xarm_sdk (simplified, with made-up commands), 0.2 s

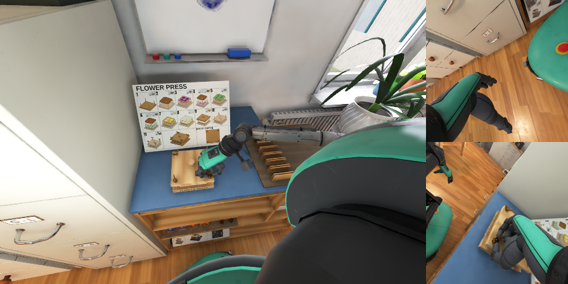R 356 -217 862, 0 -1 -100, 38 92 -1, 5, tips 17 32 107, 18 61 108, 6 44 74, -10 40 66, -21 39 59. L 50 374 457, -34 19 -92, -94 -2 34, 96, tips 15 12 123, 21 -106 124, 4 -106 125, -13 -107 122, -28 -104 102. Base. Head -33 43. Camera 96 -45 1368, 57 -40 -72, -54 -84 3
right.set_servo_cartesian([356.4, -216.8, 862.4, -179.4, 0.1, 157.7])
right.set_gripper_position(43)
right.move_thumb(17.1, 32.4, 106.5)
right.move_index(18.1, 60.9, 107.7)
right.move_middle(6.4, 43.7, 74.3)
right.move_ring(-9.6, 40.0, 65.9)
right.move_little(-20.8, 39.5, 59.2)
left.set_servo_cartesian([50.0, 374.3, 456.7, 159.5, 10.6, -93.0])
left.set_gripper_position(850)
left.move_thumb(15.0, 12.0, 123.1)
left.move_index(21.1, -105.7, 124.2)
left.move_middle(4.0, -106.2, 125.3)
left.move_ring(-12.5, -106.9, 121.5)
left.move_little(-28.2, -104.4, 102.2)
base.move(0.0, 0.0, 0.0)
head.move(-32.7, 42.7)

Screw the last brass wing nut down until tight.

right.set_servo_cartesian([356.3, -216.4, 863.1, -179.4, 0.0, 152.4])
right.set_gripper_position(0)
right.move_thumb(24.3, 36.9, 104.6)
right.move_index(17.7, 59.6, 107.1)
right.move_middle(6.4, 43.7, 74.4)
right.move_ring(-9.7, 39.9, 66.0)
right.move_little(-21.4, 39.4, 59.1)
left.set_servo_cartesian([50.0, 374.4, 456.7, 159.5, 10.6, -93.0])
base.move(-0.1, -0.1, 0.0)
